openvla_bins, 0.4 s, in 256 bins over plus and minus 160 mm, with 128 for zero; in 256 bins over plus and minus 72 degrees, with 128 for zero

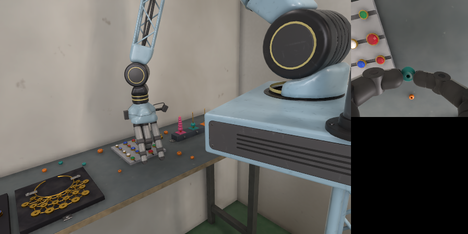R -115 112 899, 6 95 32, 36 28 -89, 13, tips 0 -21 158, 30 108 170, 0 15 161, -30 107 171. Base. Camera 457, -7 -95 -31

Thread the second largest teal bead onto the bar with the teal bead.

169 87 175 129 137 131 0 128 128 128 128 130 126 128 128 128 128 126 129 128 128 128
